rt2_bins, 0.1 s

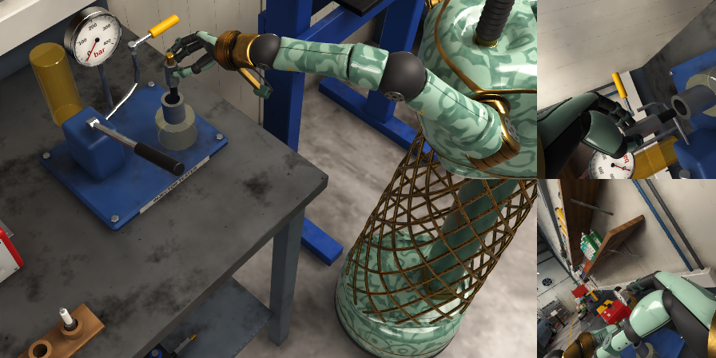R 434 -144 366, 29 95 -8, 96 -28 9, 81, tips 13 -10 103, 18 89 104, 3 90 105. L 609 22 222, 85 15 -51, -19 98 -1, 15, tips 16 -27 103, 19 -55 106, 5 -54 105. Camera 490 827 1011, -4 -58 -82, -100 4 2

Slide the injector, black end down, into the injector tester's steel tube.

0 128 128 128 128 128 128 0 128 128 128 128 128 128 128 128 128 129 127 128 128 128 128 254 128 128 128 128 128 128 128 128 128
